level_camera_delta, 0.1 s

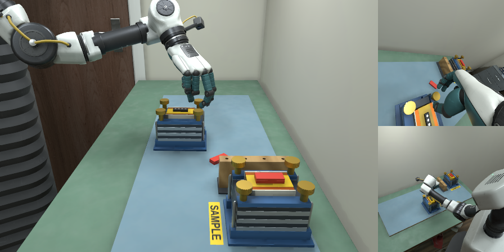R 19 253 718, 1 100 1, 66 0 -75, 33, tips 15 23 124, 24 71 125, 6 71 125, -10 40 66, -21 39 59. Base. Camera 398, -1 41 91, 100 1 0

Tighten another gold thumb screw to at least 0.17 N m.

R500494507500466500499t500500500i500500500m500500500r500500499l499500499 B500500500
